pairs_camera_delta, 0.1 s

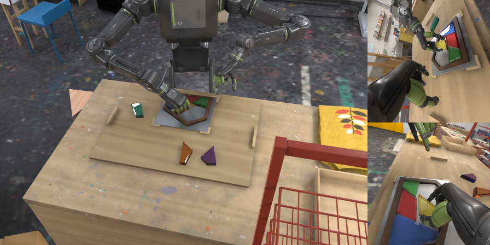R -1 -78 1583, 28 42 87, 80 40 -45, 25, tips 15 18 124, 15 72 125, 6 45 62, -10 43 56, -22 41 51. L 183 -144 1492, 14 93 33, 97 -20 14, 42, tips 15 -8 125, 15 -86 125, 6 -44 74, -10 -40 66, -21 -39 59. Base. Camera 1111, -4 -70 -71

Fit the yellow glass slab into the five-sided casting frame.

R: position x=+0 y=+0 z=-1 rotation rx=+0.9 ry=-1.0 rz=+0.9 grip=+1 thumb thumb_x=+0 thumb_y=-2 thumb_z=+0 index index_x=+0 index_y=+2 index_z=+0 middle middle_x=+0 middle_y=+0 middle_z=+0 ring ring_x=+0 ring_y=+0 ring_z=+0 little little_x=+1 little_y=-1 little_z=+1 | L: position x=+0 y=+0 z=+0 grip=+1 thumb thumb_x=+0 thumb_y=+0 thumb_z=+0 index index_x=+0 index_y=+0 index_z=+0 middle middle_x=+0 middle_y=+0 middle_z=-1 ring ring_x=+0 ring_y=+0 ring_z=+0 little little_x=+0 little_y=+0 little_z=-1 | base forward=+0 left=+0 turn_left=+0.0
